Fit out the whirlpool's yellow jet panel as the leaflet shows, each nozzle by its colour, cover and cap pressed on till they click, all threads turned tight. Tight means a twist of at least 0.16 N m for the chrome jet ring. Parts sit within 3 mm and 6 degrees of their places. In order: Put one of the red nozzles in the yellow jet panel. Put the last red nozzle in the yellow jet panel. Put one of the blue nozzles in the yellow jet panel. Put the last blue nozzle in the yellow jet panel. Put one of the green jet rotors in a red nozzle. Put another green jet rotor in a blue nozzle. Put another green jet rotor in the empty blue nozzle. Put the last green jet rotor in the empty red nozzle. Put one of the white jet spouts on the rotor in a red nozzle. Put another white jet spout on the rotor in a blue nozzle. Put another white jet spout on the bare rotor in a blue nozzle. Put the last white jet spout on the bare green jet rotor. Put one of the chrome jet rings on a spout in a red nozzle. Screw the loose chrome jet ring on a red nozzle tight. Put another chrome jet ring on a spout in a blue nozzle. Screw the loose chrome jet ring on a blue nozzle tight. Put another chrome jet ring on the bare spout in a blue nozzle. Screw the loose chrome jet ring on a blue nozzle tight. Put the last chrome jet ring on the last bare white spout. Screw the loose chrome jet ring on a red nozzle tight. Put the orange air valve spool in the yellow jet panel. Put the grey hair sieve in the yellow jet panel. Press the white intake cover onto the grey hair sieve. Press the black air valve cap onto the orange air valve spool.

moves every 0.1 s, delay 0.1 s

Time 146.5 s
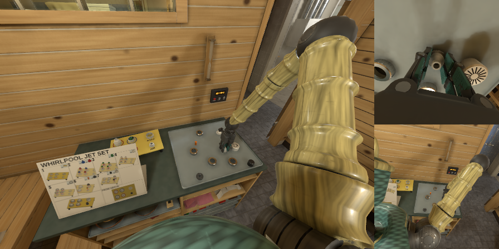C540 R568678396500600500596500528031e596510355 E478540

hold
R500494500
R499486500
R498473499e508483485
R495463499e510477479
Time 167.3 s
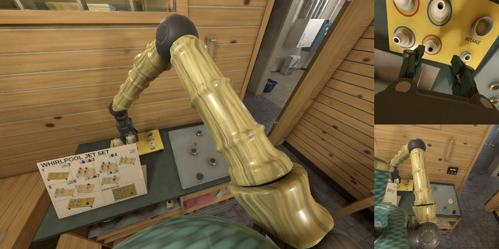C540 R412644388500600501593500536077e497507350 E478540

R550491501499491500500
R554497502499491499500e543485508
R556500503500491499500e544487508
R556500502500492500500
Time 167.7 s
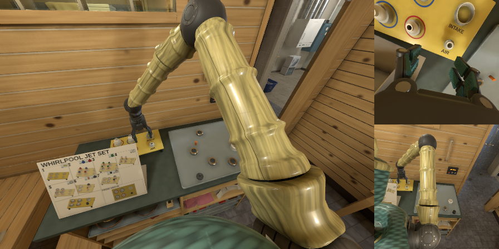C540 R435642389500600501588500548076e515499352 E478540

R555500501499492500500
R555500501499491499500
R556500502500491499500e544492502
R556500502500492499500e546494501
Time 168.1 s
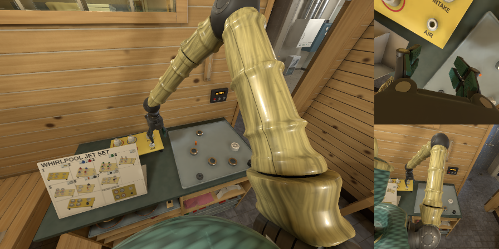C540 R459642390499600500581500559076e534495354 E478540

R556500501500492499500e546495500
R556501501500491499500
R554501502500491500500
R554504502500492499500
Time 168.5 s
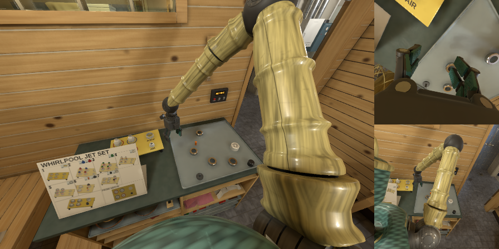C540 R483642391499600500572500569076e554493353 E478540

R553509502500492499500e542504499
R549516501500491499500e539510502
R541526501500491499500
R534534502500492499500
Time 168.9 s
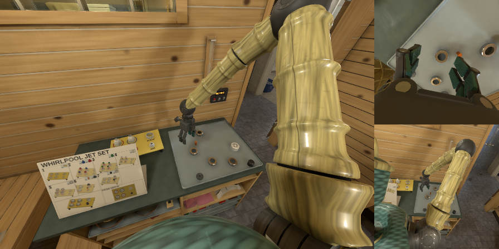C540 R504649391500600500563500578077e570496354 E478540

R522537501500493500500
R514535500500494500500
R508527500500495499500e494516512
R504518500e495512509
